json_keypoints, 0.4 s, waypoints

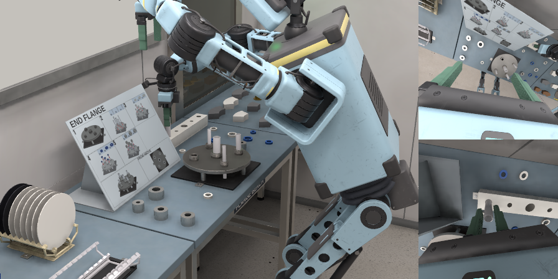R 591 -193 103, 0 1 -100, 15 -99 -1, 24. L 520 141 481, 0 0 -100, 0 -100 0, 110. Base. Camera -121 1867 908, 24 -90 -37, -97 -26 -1
{"right": {"points": [590.9, -194.0, 223.2, 587.6, -171.3, 103.3, 594.4, -215.1, 103.1]}, "left": {"points": [519.8, 141.5, 601.0, 520.2, 76.4, 481.0, 520.2, 206.4, 481.0]}, "base": [0.0, 0.0, 0.000]}

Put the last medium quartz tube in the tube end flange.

{"right": {"points": [590.9, -194.1, 232.3, 588.4, -176.3, 112.5, 593.6, -210.2, 112.2]}, "base": [-0.2, -0.1, 0.000]}
